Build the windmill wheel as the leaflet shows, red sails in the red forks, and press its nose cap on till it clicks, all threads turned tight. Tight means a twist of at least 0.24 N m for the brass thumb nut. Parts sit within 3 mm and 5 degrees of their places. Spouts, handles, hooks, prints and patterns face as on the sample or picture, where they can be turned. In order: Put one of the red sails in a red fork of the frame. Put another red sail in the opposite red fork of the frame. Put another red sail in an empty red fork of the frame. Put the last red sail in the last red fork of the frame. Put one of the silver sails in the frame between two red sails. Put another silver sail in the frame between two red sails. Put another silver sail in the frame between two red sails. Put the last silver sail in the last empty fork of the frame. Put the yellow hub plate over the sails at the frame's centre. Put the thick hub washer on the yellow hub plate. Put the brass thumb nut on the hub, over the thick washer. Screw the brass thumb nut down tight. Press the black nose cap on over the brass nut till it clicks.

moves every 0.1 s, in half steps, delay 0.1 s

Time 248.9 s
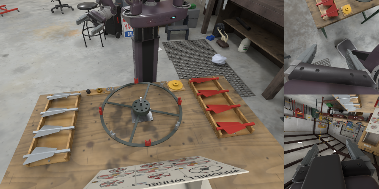C545 R423580467449512415582538456094e441505515 L616576520487590459408505539094e578475558

hold
B503498499
B509494495
R500500497 L500500497 B518488491
B528482486
B537476482
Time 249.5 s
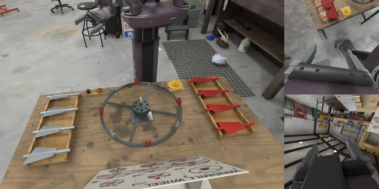C545 R421579464447512416581538455094e440505511 L615576514486590458409505541094e577475553

B544471478
B549467475
B553464472
B557462471
B558461470
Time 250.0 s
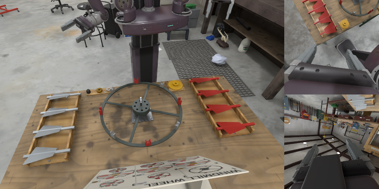C545 R407580443440512421577538448094e431505491 L605576476483590460413505549094e571475522

B558461471
B556462472
B553464473
B547468475
B541473479
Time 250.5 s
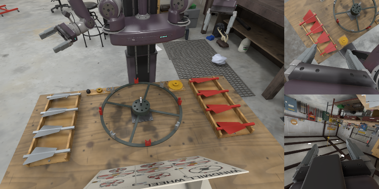C545 R390580422433513427572538441094e418505467 L590576437479590462418505557094e560475482

B534478483
B525484487
B516489492
hold
hold
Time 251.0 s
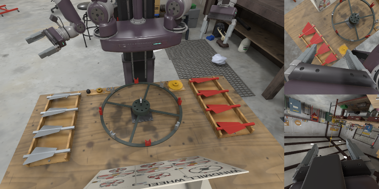C545 R379580411429513431568538437094e409505454 L579576414477590464421505562094e552475462

hold
hold
hold
hold
hold
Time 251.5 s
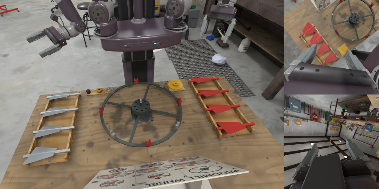C545 R379580412429512431568538437094e409505454 L580576415477590463421505561094e552475462

hold
hold
R503500500503500500474 L504504502500502500474
R503504500506500501500 L507510505500504497500
R503510498512498503500 L514526512502508493500
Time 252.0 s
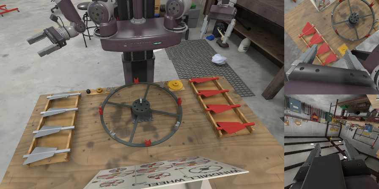C545 R379580412429513431568538437077e409505454 L579576415477590463422505562090e552475461

R505516496521496504500 L524542517504514489500
R509522495529494505500 L533560525509520485500
R512524496535494505500 L542574533511526481500
R512526496538492506500 L547582537511528481500
R512528496538492506500 L547584537511530481500
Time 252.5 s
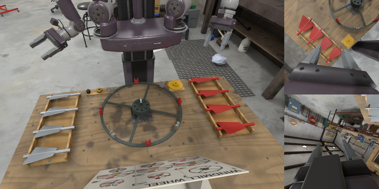C545 R381586411431526432569554452068e411503452 L587591421482594472434510575068e562477456

R512530496538490506500 L546584538513530482500
R510530497538488506500 L546584538513530482500
R510530497537486504500 L546584538513530482500
R510528497537486504500 L546584538515532483500
R512528496537486504500 L546582538516532485500
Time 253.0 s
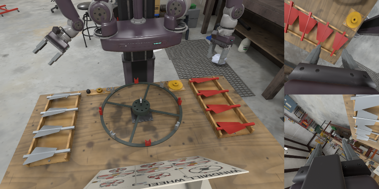C545 R384594410437545437569570480068e414499447 L599613431490598486458509591068e582489448

R513528497535484503500 L544582536516530485500
R513528497535482503500 L539578533513528487500
R510528497535480503500 L532572528511524488500
R510528497534480501500 L523564520508516491500
R510528497533480499500 L514554512505508493500
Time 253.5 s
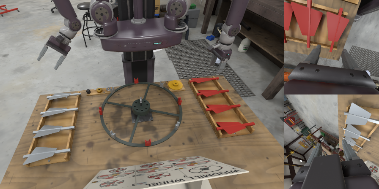C545 R387601409444562445567573515068e417497442 L609633439498600498483501598068e598505444

R510528497531480501500 L507548505503504498500
R510528497531478501500 L501542502
R512528498533476499500 L500530500
R512528498532476498500 L500518500
R512528498529474498500
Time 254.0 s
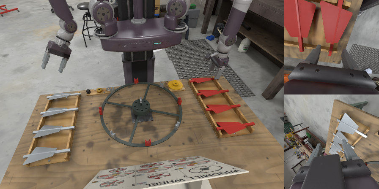C545 R390609409454577455560564548068e418496436 L610644440499600500485500599068e602517443

R512528498529474498500
R512526498527474496500
R514526499529472495500
R513526497526472494500
R513526497526472494500
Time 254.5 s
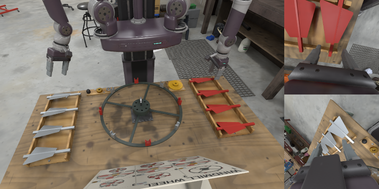C545 R393616408465587465548548573068e418496431 L610645440500600500485500599068e602518443

R512526498525470493500
R513526500524470491500
R513526500524470491500
R513526497524468491500
R513524497521468491500 L500500500
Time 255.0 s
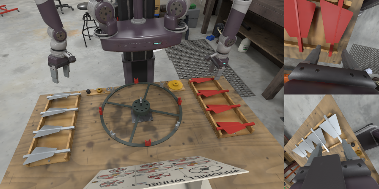C545 R396624408479596480525525594068e416499426 L610645440500600500485500599068e602518443

R513524500520468489500
R513524500518468488500
R513526500518470488500
R511528501517470486500
R510528500516474488500
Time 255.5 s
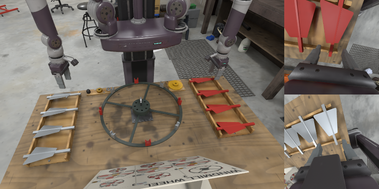C545 R399630407492599492501508600068e413504419 L610645440500600500485500599068e602518443

R507534499511480491500
R504538499506488495500
R504542502502494496500
R502542503
R500534503
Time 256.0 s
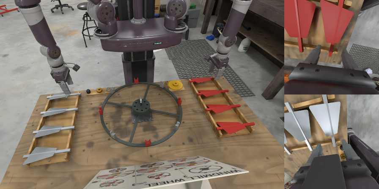C545 R401640407501600500485500599068e407512412 L610645440500600500485500599068e602518443

R500520500
R500508500
hold
hold
hold
hold
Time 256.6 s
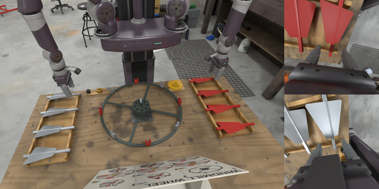C545 R401645407501600500485500599068e407518412 L610645440500600500485500599068e602518443

L501504502500500500472
L501514502
L502526503
L502534503500500500486
L502534503
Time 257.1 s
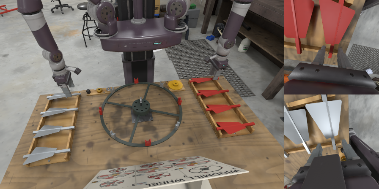C545 R401644407501600500486500599068e407518412 L610649440499600500485500599027e603521443

L501528502
L500518500
L500510500
L501504502
hold
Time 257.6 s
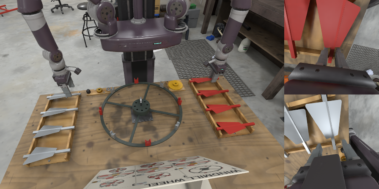C545 R401644407501600500486500599068e407518412 L611655440499600500485499599026e603528443

hold
L500498500499500498474
hold
hold
hold
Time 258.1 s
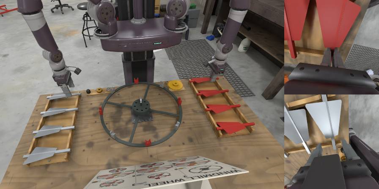C545 R401644407501600500486500599068e407518412 L610655440500600500485500599011e602528443

hold
L501492502
L500480500
L498454501
L496432501
L488430494501508502500
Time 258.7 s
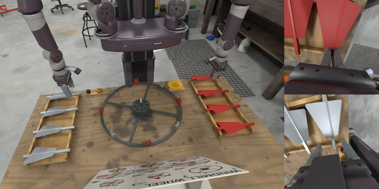C545 R401644407500600500486500599068e407518412 L611648440501600500485500599011e602524443

L479442486501520502500
L470460478501530502500
L464476475500534500500
L460482473498538501500
L460482473498538501500
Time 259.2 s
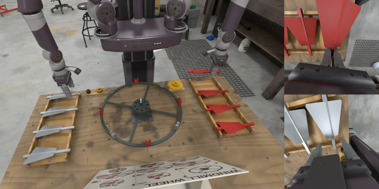C545 R401644407500600500486500599068e407518412 L604637436501600500507499600011e597511439

L460482473500538503500
L460482473501538502500
L462482472500538500500
L461482470498538501500
L459482471500538503500
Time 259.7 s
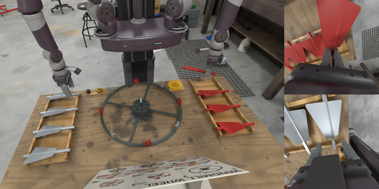C545 R401644407500600500486500599068e407518412 L593633428501600500541499591011e588506433

L460484473500538503500
L462488472500538500500
L464492470500538500500
L462496472500538503500
L462498472500538503500
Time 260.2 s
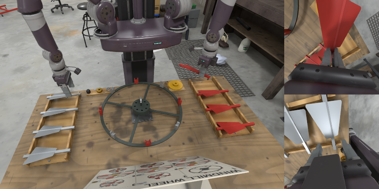C545 R401645407501600500486500599068e407518412 L583630421501600501570499572011e579503426

L462496472498538501500
L462496472500538500500
L462498472500538500500
L462498472501538502500
L462498472500538503500
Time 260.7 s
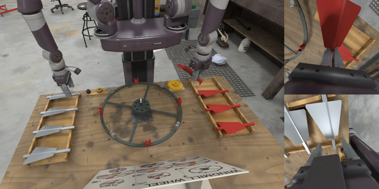C545 R401645407501600500486500599068e407518412 L573630413501600500590499544011e570503419

L460498473498538501500
L462496474500538500500
L462496474500538500500
L462498474500538500500
L461498477500538500500
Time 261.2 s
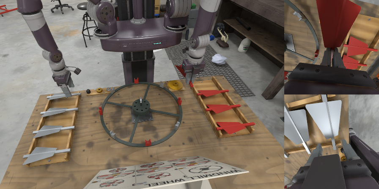C545 R401645407501600500486500599068e407518412 L562630406500600500599500510011e561503414

L461496480500538500500
L459496481500538500500
L461496480500538500500
L461498480500538500500
L461498480500538500500
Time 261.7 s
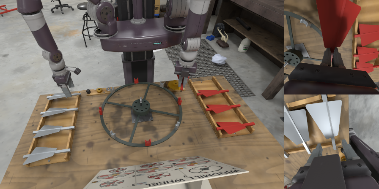C545 R401645407501600500486500599068e407518412 L552630401500600500597500476011e552504410

L461498480500538500500
L461496480500538500500
L459498481500538500500
L459498481500538500500
L461498483500538500500
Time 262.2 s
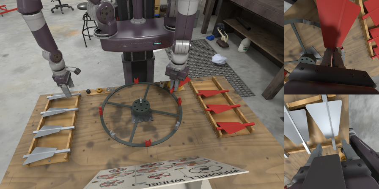C545 R401645407501600500486500599068e407518412 L541630395500600500583500444011e543504409

L461498483500538500500
L461498483500538500500
L461498483500538500500
L461498483500538500500
L462500482498538501500
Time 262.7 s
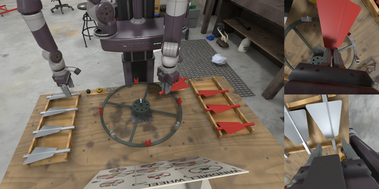C545 R401645407501600500486500599068e407518412 L530630390501600500559500419011e535505408

L462498482500538503500
L461498483501538502500
L461498483500536500500
L465504485500532500500
L472508487498528501500
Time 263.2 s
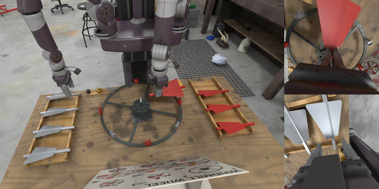C545 R401645407501600500486500599068e407518412 L520630385500600500528500404011e528507408

L481518492498520501500
L489526496500512500500
L496530498500506500500
L500530500
L502522503
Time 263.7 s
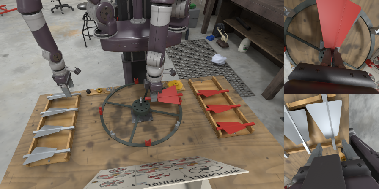C545 R401645407501600500486500599068e407518412 L516637382500600501515500401011e524513405

L502512503
L502504503
hold
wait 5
L504496505
hold
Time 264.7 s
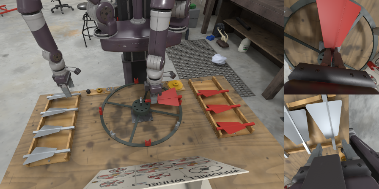C545 R401645407501600500486500599068e407518412 L516639382500600500515500401011e524516403

hold
hold
L507500505
L511502507
L509504505
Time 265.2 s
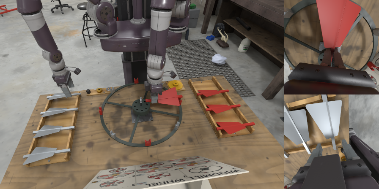C545 R401645407501600500486500599068e407518412 L517639383500600500515500401011e524516403

L505508503
L502512503
L501514502
L501516502
L502518503
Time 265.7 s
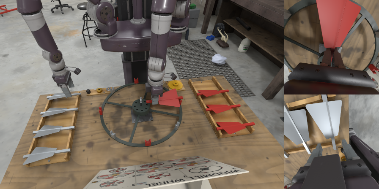C545 R401645407501600500486500599068e407518412 L518642383500600500515500401011e524518402

L504516505
L504510505
L504506505
hold
hold
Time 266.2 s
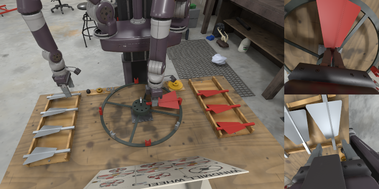C545 R401645407501600500486500599068e407518412 L517646383500600500515500401011e524521401

hold
L504498505500500500517
hold
hold
hold
L501496502
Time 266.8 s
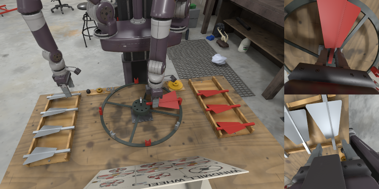C545 R401645407501600500485500599068e407518412 L518646384500600500515500401028e524521401

L501490502
L501472502
L501450502
L515440506500500500540
L542448515
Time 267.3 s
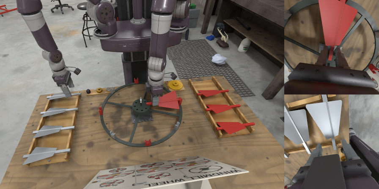C545 R401645407501600500486500599068e407518412 L518640383500600500515500401028e524516403

L571464522
L596484528
L610496532
L617500535
L616500536
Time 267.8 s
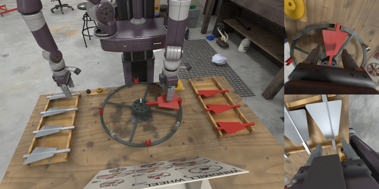C545 R401645407501600500486500599068e407518412 L536632389499600500515500401068e539508406

L616500536
L616500536500500497500
L617500535
L618502536
L617504535
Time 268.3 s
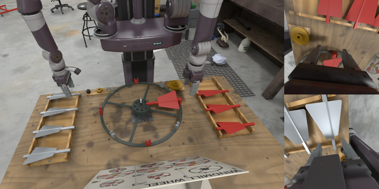C545 R401645407501600500486500599068e406518412 L565633397500600500515500401068e562506408

L616508533
L615514531
L615518531
L616522530
L611524530
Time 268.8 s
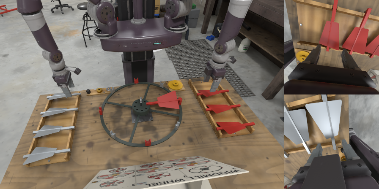C545 R401645407501600500486500599068e406518412 L593636406500600500515500401068e586510414

L599524528
L574526523
L542526515
L519522508
L505516503500500497500
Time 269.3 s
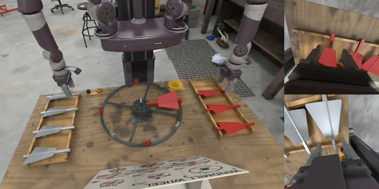C545 R401644407501600500486500599068e407518412 L614643412499600500515500401068e601518422

L501508502
hold
L500500503
hold
hold
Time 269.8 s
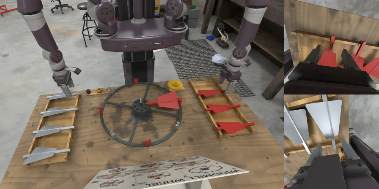C545 R401645407501600500486500599068e407518412 L615645412500600500515500401068e602520421

hold
hold
hold
L498498501
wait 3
L498506501500500500472
L498512501
L497524502
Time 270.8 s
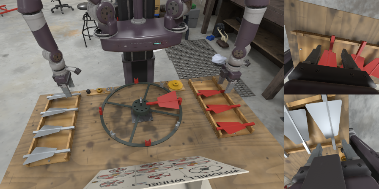C545 R401645407501600500486500599068e407518412 L615646412500600500515500401051e602520421

L497532502500500500486
L497532502
L500526503
L501518502
L500510503
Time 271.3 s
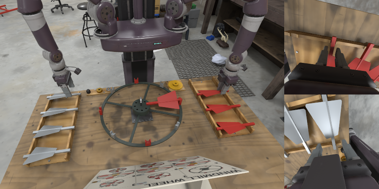C545 R401645407501600500486500599068e407518412 L614653412500600500515500401026e604527419

hold
hold
hold
L498500501500500500474
hold
L501498502
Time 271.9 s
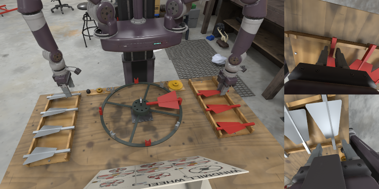C545 R401645407501600500486500599068e407518412 L614654412500600500515500401022e605528419

L501498502
L501494502
L498486501
L498466501
L497440502
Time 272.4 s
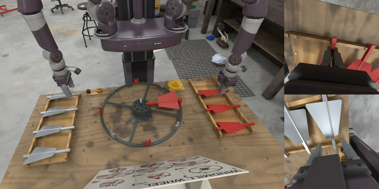C545 R401644407501600500486500599068e407518412 L615654412500600500515500401011e604527419

L484422500
L461422493
L436432484
L414442479
L402450476
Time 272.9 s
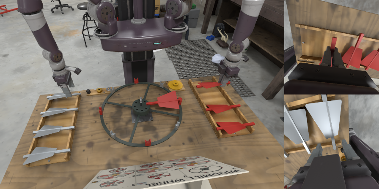C545 R401644407500600500486500599068e407518412 L608636410501600500515500401011e595511420

L397452477500500503500
L396458475
L393466475
L392476474
L389488473
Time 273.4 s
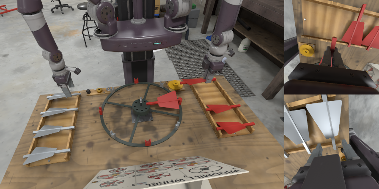C545 R401645407500600500486500599068e407518412 L582625404501600500515500401011e574499416

L389496473
L388500475
L385500474
L385500474
L386500476
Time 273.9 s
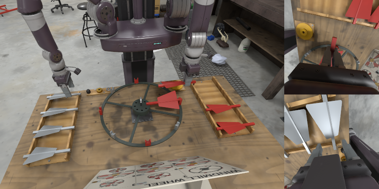C545 R401645407500600500485500599068e407518412 L554623396502600501515500401011e551498412

L388500475498500504500
L388500475
L388498475
L388498475
L388500475
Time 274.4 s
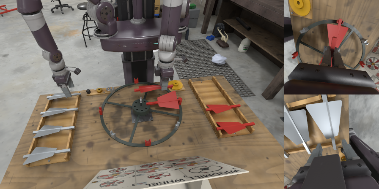C545 R401645407501600500486500599068e407518412 L525623389501600500515500401011e531500411

L388500475
L388498475
L393500475
L400504477
L418512481
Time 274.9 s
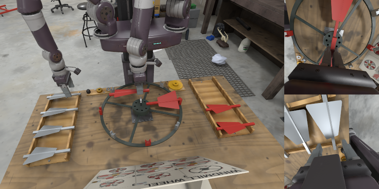C545 R401645407501600500486500599068e407518412 L497623382502600500515500401011e514506412

L440524486
L464536493
L483544498500500503500
L496546501
L501546502
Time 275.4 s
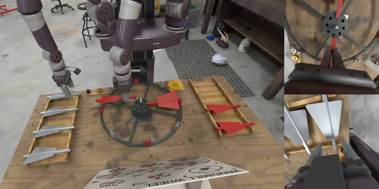C545 R401645407501600500486500599068e407517412 L483631378501600500515500401011e506516410

L502536503
L501522502
L501510502
hold
hold
